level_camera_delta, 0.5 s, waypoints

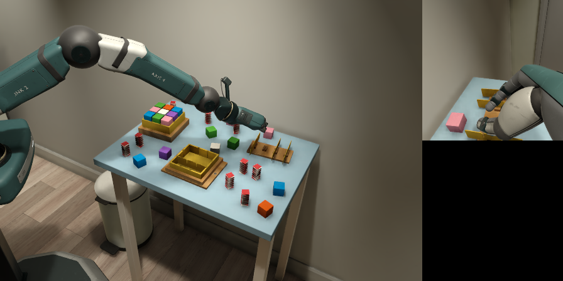R 164 640 975, 31 69 66, 86 8 -50, 5, tips 15 32 124, 16 61 125, 6 43 74. Base. Camera 743, 1 59 81, 100 -2 0

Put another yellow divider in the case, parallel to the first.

R500570500500500500501t500500500i500500501m500500500
